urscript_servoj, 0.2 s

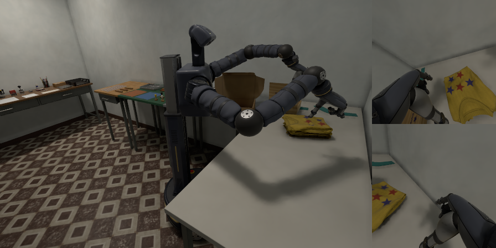R joints 76 51 -56 94 69 -76 44, 628 -247 208, 1 26 -97, 100 -2 0, 72, tips 15 -12 123, 15 106 124, 6 43 74, -10 40 66, -21 39 59. L joints 112 24 -98 89 75 -78 71, 615 59 252, 0 0 -100, -100 -7 0, 71, tips 16 12 123, 15 -105 124, 6 -44 75, -10 -40 66, -22 -39 59. Torso joints 596. Base. Camera 210 -1091 561, -21 88 -42, 98 20 -8
servoj([1.3279, 0.8974, -0.9857, 1.6417, 1.1985, -1.3181, 0.7644]) # right
rq_move(65) # right
set_thumb([0.015, -0.012, 0.123]) # right
set_index([0.015, 0.106, 0.124]) # right
set_middle([0.006, 0.043, 0.074]) # right
set_ring([-0.010, 0.040, 0.066]) # right
set_little([-0.021, 0.039, 0.059]) # right
servoj([1.9553, 0.4103, -1.7032, 1.5511, 1.3152, -1.3694, 1.2424]) # left
rq_move(66) # left
set_thumb([0.016, 0.012, 0.123]) # left
set_index([0.015, -0.105, 0.124]) # left
set_middle([0.006, -0.044, 0.075]) # left
set_ring([-0.010, -0.040, 0.066]) # left
set_little([-0.022, -0.039, 0.059]) # left
set_torso([0.596])
set_base([0.000, 0.000, 0.0000])

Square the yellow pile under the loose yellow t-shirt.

halt
